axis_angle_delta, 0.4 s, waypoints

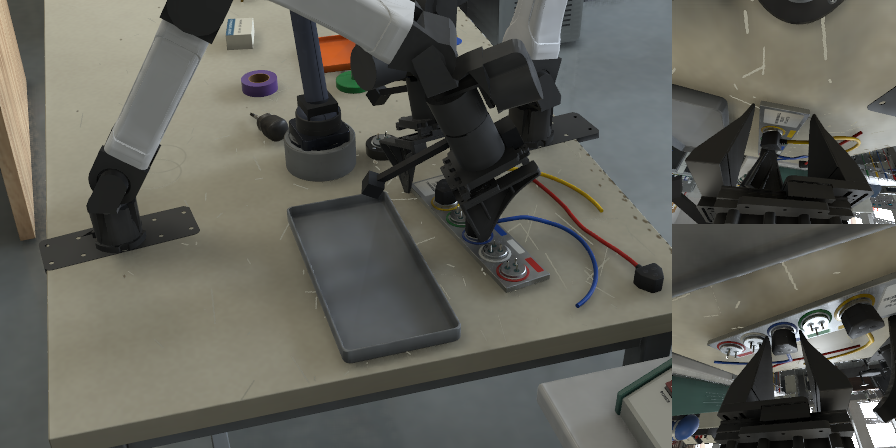R 259 109 28, 7 41 -91, -98 17 0, 38. L 123 113 17, 38 2 -93, -5 100 0, 73. Camera 1151 -387 747, -77 27 -58, 36 93 -4

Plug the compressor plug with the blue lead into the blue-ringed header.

right position: -0.2 -0.2 0.1; rotation: -0.82 0.55 0.16 0.9; gripper: 4.1
left position: 0.0 0.0 0.0; gripper: 7.5
